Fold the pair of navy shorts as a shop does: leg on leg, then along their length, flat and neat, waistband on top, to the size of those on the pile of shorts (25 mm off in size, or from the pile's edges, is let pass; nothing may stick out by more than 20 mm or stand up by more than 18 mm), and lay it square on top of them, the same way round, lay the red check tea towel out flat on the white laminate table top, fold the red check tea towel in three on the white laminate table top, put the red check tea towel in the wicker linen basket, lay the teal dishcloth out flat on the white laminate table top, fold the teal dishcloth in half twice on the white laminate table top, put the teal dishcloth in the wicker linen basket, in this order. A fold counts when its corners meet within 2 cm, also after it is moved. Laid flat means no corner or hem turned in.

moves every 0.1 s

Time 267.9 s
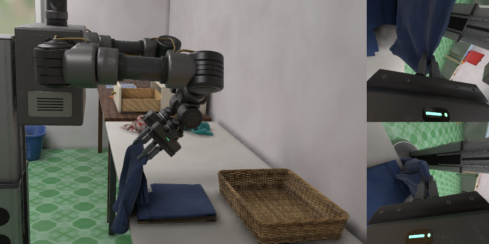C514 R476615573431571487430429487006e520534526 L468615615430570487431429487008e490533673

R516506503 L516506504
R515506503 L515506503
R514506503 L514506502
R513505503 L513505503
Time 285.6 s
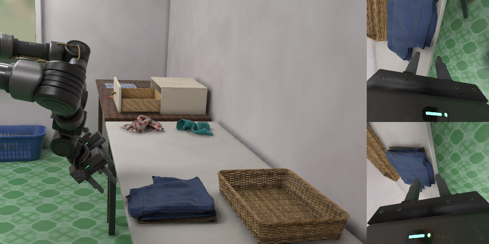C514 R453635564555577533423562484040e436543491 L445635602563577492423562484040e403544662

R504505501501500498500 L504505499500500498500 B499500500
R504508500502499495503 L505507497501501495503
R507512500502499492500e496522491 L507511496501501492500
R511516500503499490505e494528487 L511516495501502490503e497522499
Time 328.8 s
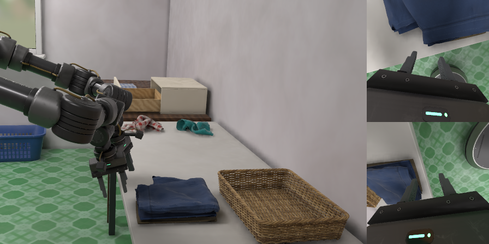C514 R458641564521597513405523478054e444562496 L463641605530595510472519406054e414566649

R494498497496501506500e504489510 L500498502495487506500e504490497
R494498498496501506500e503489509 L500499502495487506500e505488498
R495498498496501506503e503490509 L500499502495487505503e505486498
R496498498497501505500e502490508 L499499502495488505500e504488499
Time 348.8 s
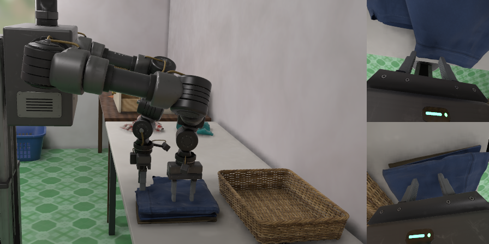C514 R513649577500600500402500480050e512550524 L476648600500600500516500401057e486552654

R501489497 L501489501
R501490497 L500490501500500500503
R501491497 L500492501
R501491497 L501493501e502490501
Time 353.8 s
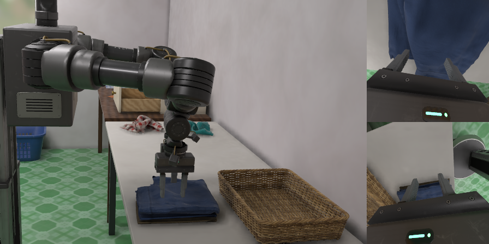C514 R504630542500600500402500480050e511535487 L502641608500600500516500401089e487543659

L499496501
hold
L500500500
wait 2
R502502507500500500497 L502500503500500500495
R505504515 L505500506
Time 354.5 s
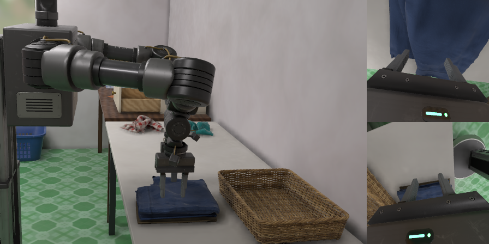C514 R504631543500600500402500480049e511536488 L502640608500600500516500401089e487542660

R507505521500500500497 L508500509500500500494
R508506524500500500495 L509501510500500500494
R509508527 L510502510
R509509528500500500496 L510502511500500500494
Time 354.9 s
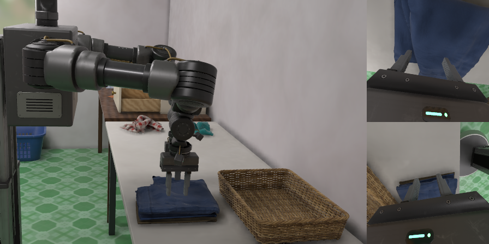C514 R507633551499600500402499480042e513538498 L506641612500600500516500401078e486542661

R510509528 L511502511
R509510528500500499496 L511503511500500500494
R509511527e501505530 L510504510
R508511524500500500496 L508504509500500500494
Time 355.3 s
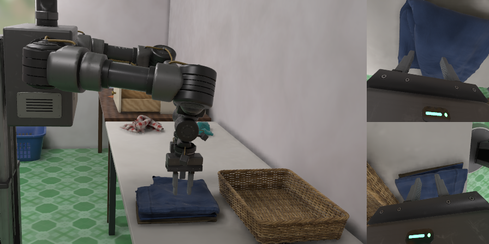C514 R512638564500600500402500480034e514541510 L511642617499600500516500401066e486543663

R506512519 L507505508
R503513513 L505505506500500500494
R502514508 L503506503
R501513505 L501507501500500500494
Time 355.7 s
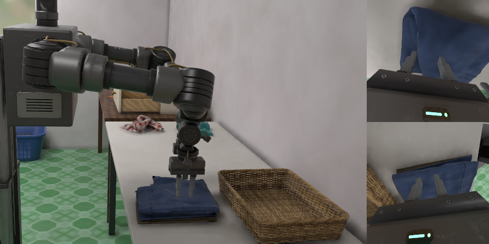C514 R514643570499600500402499480030e513545517 L513644619499600500516500401054e485544664

R500513503 L500508500
R499514502 L501509500500500499494
R500514501 L501511500
R500513501 L500512500500500500494
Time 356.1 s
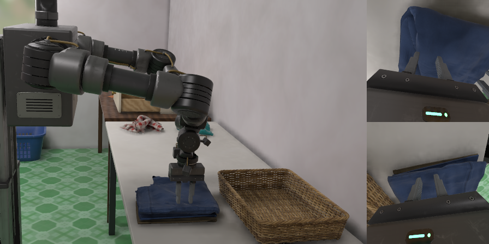C514 R514649572499600500402499480030e513550519 L514648619500600500516500401042e485547663

R500512501 L500512500
R499512501 L500512500500500500494e500505496
R499511500 L500512500
R500510500 L500510500
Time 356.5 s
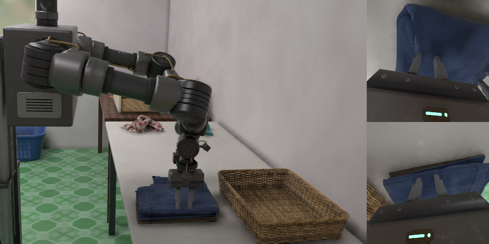C514 R514655572499600500402499480030e512553520 L514654619500600500516500401030e485550661

R500508501 L499509500
R500507501 L500507500
R500505500 L500505500
hold
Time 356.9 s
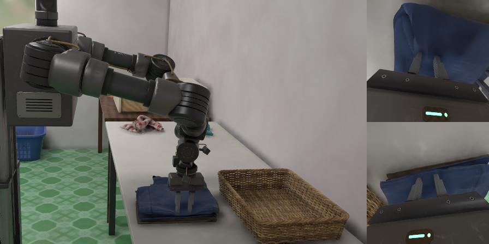C514 R514657572500600500402500480030e511555521 L514656619500600500516500401030e485552661

R500501500
hold
R500499500500500500503 L500500501500500500503
R500492499 L499493501
R500484499500500500506 L499485501500499500506
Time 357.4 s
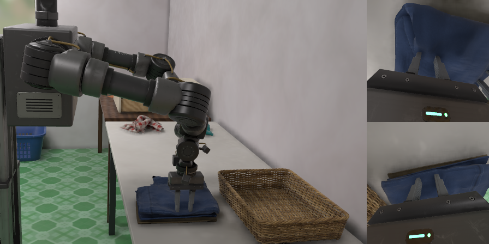C514 R514655572500600500402500480036e512555520 L513654620500600500516500401036e485551661

R499476499 L498478502
R499472498500500500505 L497474504500500500505
R499471496500498500500e504477494 L495473506
R498472495500495500503 L494473507500500500503
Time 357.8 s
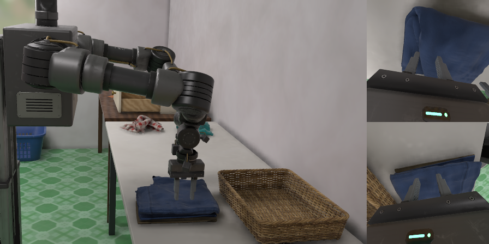C514 R514644571500600500402500478044e513547518 L512644621500600500517500401044e485544666

R497473492500491500500 L492473510
R496474488500487500504 L490474513500500501504
R495474484499485500500 L487475517
R494475481499484500504 L484475520500500500504
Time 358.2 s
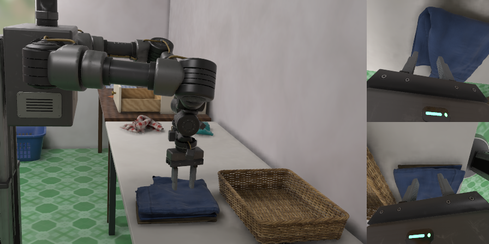C514 R512634566500600500407500462048e514538512 L508634627500600500517500401048e483536674

R493477478500484501500 L482477523
R492479474500484501503 L480479526500500500503e486480527
R491482472500485500500 L479482527e484484528
R490485470500486500503 L478485528500500501503e482487529
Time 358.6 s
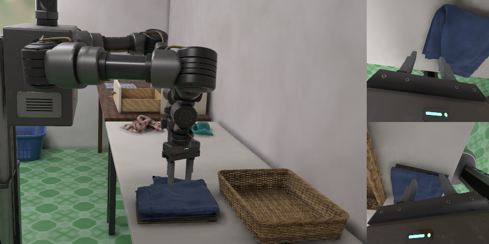C514 R508624554500600500420500440058e513530501 L499624639500600500517500401058e477528687

R490489471500487501500 L479488528
R492491474500489500500 L480490527
R493495477499491500500e495493481 L483494523
R494496481499492500500e496493484 L486496518
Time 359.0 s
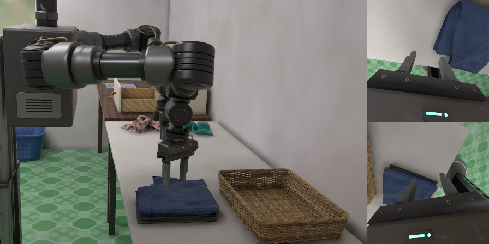C514 R505621544500600500431500428058e511526490 L491621650500600499517499401058e469525698

R496498489e498496489 L492498511
hold
hold
hold
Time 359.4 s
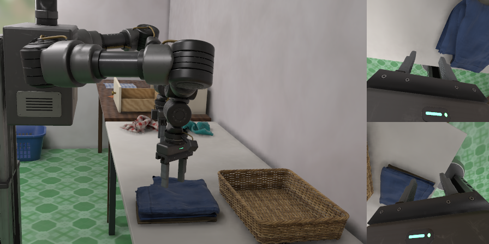C514 R504620542500600500432500426058e510525488 L490620651500600500517500401058e467524701

hold
R500500500500500500500
B500500502
R500500500 B500500507
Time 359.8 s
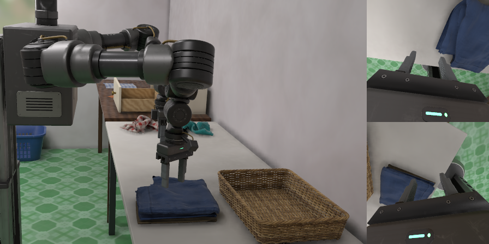C514 R504620542500600500433500426058e510525488 L490620652500600500517500401058e467524701

B500500514
B500500522
L499500501 B500500530
B500500537
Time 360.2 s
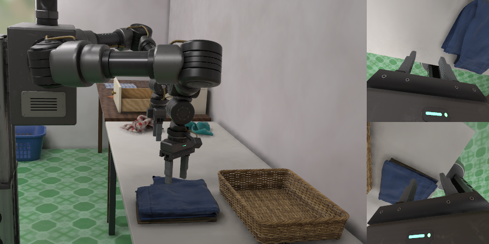C514 R506620549500600500437500422058e515525495 L485620657500600500523500403058e459524705

L499500501 B500500544
R500500501 B500500550
B500500556
L499500501 B500500561
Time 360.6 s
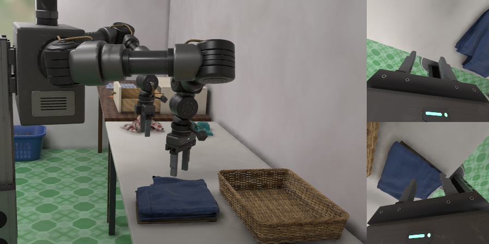C514 R508621566500600500449500414058e525525515 L472620670500600500537500407058e439524714

R499499501 B500500567
B500500571
R499499501500499500500 B500500574
B500500579
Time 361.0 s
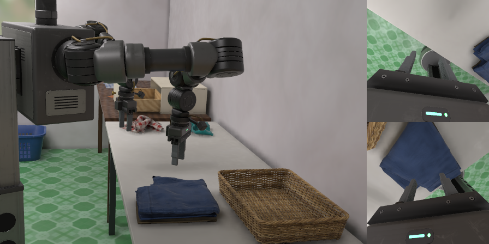C514 R507620592500600500469500405058e535525545 L449620686500600499555500417058e408524721

B500500581
B500500582
B500500583
B500500585
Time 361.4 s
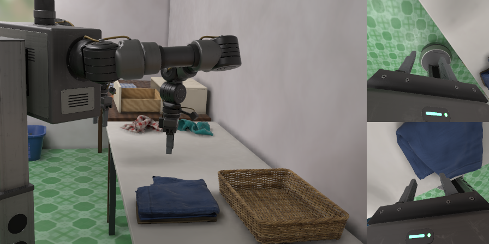C514 R497620623500600500496500400058e537525581 L416620698500600499576500435058e371524722

B500500585
B500500583
B500500581
B500500579
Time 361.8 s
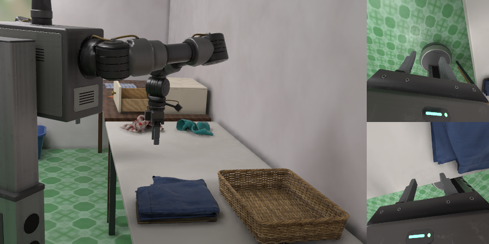C514 R482620649500600500521500402058e531525618 L385620701500600499590500456058e335524712

B500500577
B500500573
B500500569
B500500564
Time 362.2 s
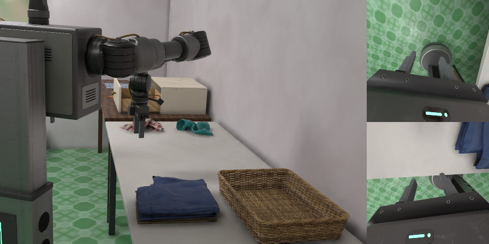C514 R466620665500600500539500408058e518525648 L360620697500600499597500474058e306524697

R501500499 B500500560
B500500553
B500500546
B500500541
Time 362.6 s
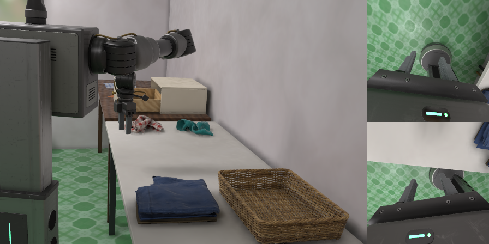C514 R448620677500600500555500417058e504525668 L339620690500600500600500492058e287524682

L501500500 B500500534
R501500500 L501500500 B500500526
B500500518
R501500499500501500500 B500500510
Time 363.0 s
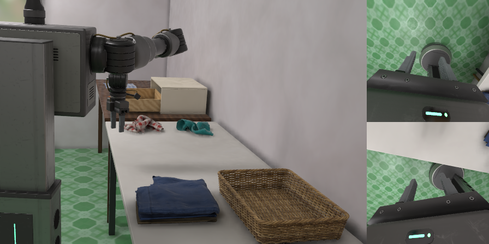C514 R441620681500600500561500421058e496525677 L331620686500600500600500499058e278524673

R502500499 L502499500
B504500500
B510500500
B517500500
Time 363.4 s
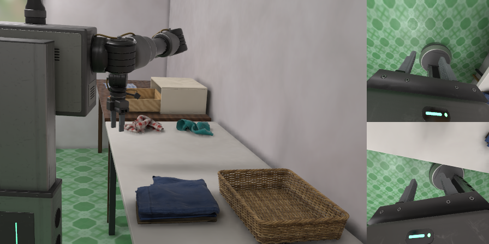C514 R441620683500600500561500420058e495525679 L331620688500600500600500499058e278524674

B524500500
B531500500
L500501502 B536500500
B541500500
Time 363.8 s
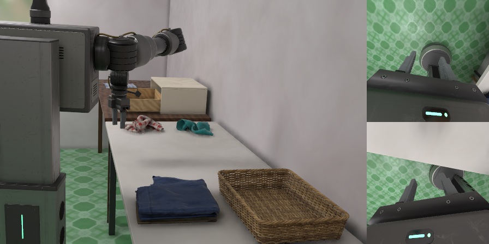C514 R441620697500600500561500420058e495525692 L330620703500600500600500499058e278524687

B546500500
B552500501
B557500501
B561500501
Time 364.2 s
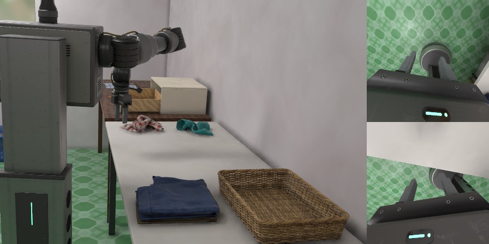C514 R440620720500600500561500421058e494525714 L330620725500600500600500499058e277524708

B564500501
B567500501
B569500501
B571500500
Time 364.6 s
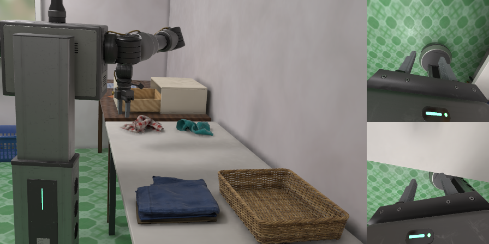C514 R439620746500600500561500421058e494525743 L329620751500600500600500500058e276524737

B573500501
B574500501
B573500501
B573500500
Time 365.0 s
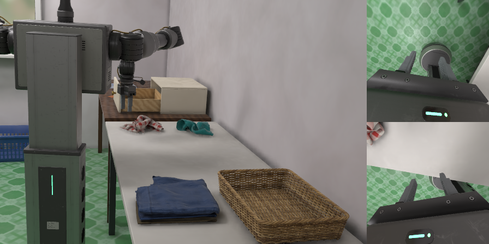C514 R438620781500600500561500421058e493525774 L328620786500600500600500500058e275524768

B572500501
B570500501
B568500501
B565500501
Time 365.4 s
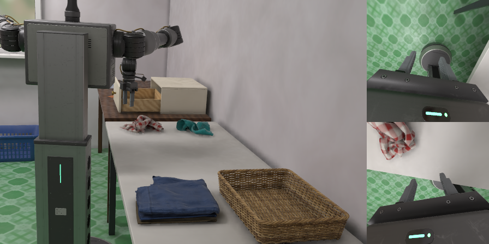C514 R437620812500600500561500421058e492525805 L327620816500600499600500500058e274524798

B562500501
B558500500
B554500500
B548500501
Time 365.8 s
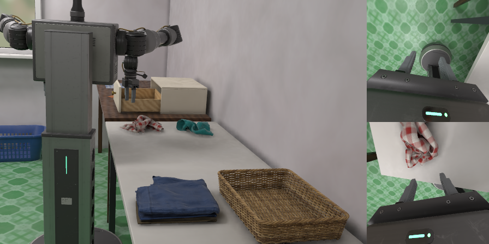C514 R436620836500600500561499421058e491525831 L326620841500600499600500500058e273524823

B543500501
B538500500
B532500500
B525500500
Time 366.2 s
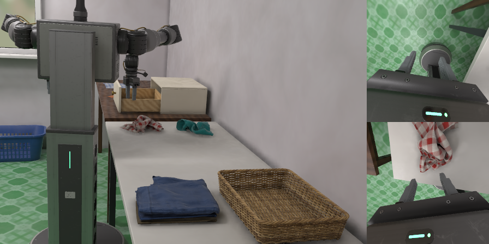C514 R436620852500600499561499421058e490525847 L325620856500600499600500500058e273524840

B519500500
B513500500
B506500500
B501500497
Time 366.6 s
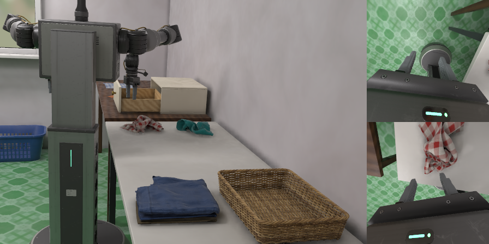C514 R435620856500600499561499421058e490525854 L325620861500600499600500500058e272524846

B500500488
B500500476
B500500465
R502501501 B500500455
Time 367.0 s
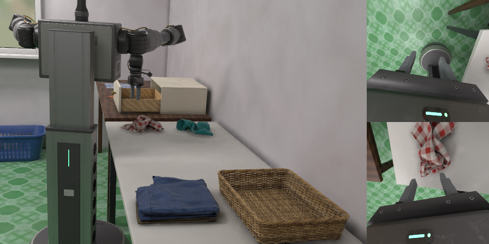C514 R443620852500600500555500417058e496525847 L334620865500600500600499492058e278524852

L502500500500501501500 B500500446
R501500499 B500500439
L501499500 B500500433
B500500427
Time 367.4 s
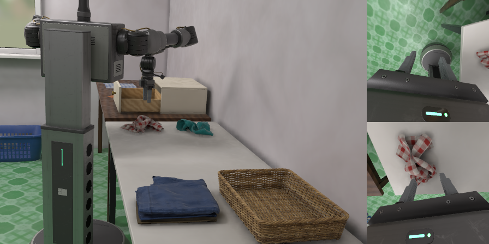C514 R462620839500600500538500408058e512525825 L357620872500600500596500473058e300524870

R501500499 L501500500 B500500423
B500500420
B500500421
B500500420
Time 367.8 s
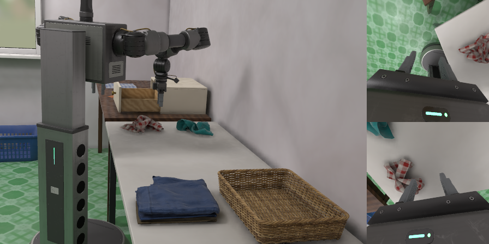C514 R480620821500600500518500402058e527525793 L384620876499600500589500454058e331524887

B500500424
B500500429
B500500433
B500500439
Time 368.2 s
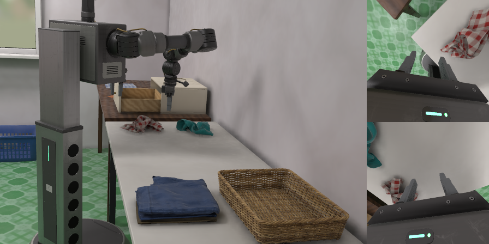C514 R494620796500600500494500400058e533525762 L414620872499600500575500434058e362524895

B500500448
R499500501 L499499500 B500500458
L498500501 B500500468
L498500501 B500500479
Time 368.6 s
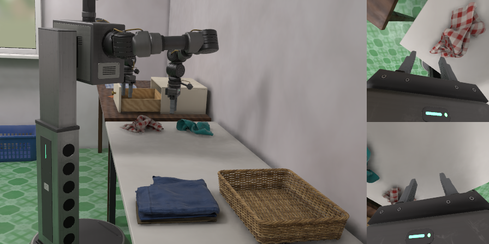C514 R499621784500600500483500401058e533526742 L427620868499600500567501426058e382524897

R499499501 B500500490
L498500501
hold
hold
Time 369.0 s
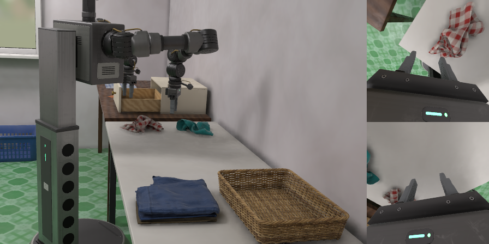C514 R499620782500600500482500402058e533525739 L429620868499600500566500425058e384524897

R500500500
hold
hold
R498501505500498500500 L503502501500503500500
R496503510500495500500 L507504501500505500500
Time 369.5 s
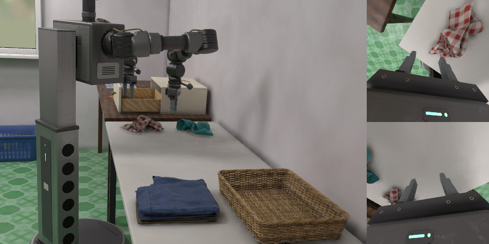C514 R499621783500600500484500401058e533526740 L430621868499600500564500423058e384524897

R494504515500493500500 L511507502500508500500
R494505518500491500497 L514509503500510500500
R492506521500489500497 L516510503500512500500
R491507524500488500500 L518511503500513500497
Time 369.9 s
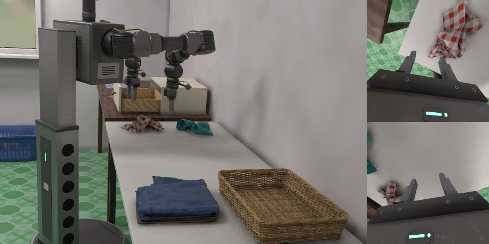C514 R496623790500600499496499400057e530527748 L435624869499600500554500416058e389527896

R490508527500487500500 L520511503500515500500
R490509528501487500497 L521512504500515499500
R490509529501486500500 L522513504500516499500
R489509530500485500500 L523514504500517499500
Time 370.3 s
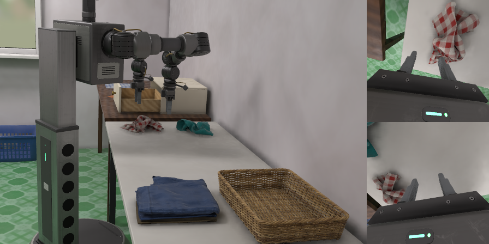C514 R492627804500600500518500402052e525530759 L445630870500600500530500405055e396530892

R488509530500485500500e483503528 L523514504500517500500
R489509530501485500496e482502526 L522514504500516500497
R490508529501485500500 L522512504501516499500
R489508529500486500500 L522512504501516499500
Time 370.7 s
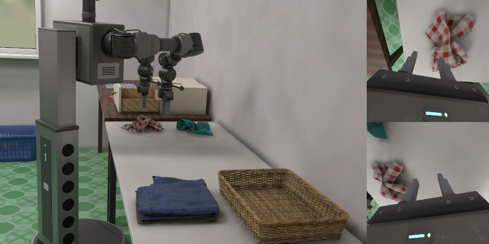C514 R488630815500600500537500407048e518532771 L454635872500600500509500400052e404534888

R490507527500487500500 L520512504500515500500
R490507525501488500497 L519512503500514500500
R492507522501489500500 L517510503500512499500
R492506519500490500500 L516508502500511499497
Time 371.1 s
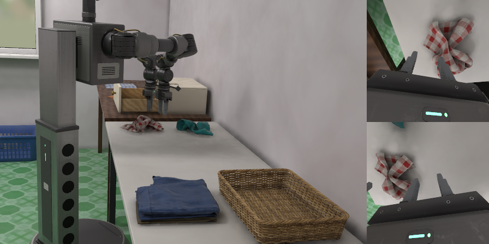C514 R484634826500600500554500416045e510534780 L462640873500600500488500401052e412537882

R494504515500493500500 L511506502500509500497
R495503512501495500500 L508505501500506500500
R498502507501497499500 L505503500500503500500
L502501500
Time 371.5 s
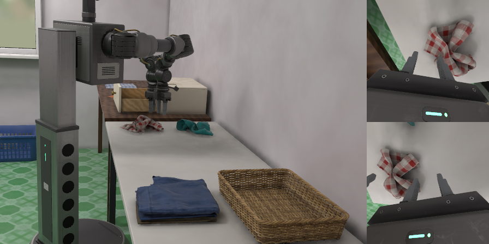C514 R482635831500600500561500421045e506535784 L466643874500600500478499402049e415538879

R501499500500500500500
hold
R500500500
hold
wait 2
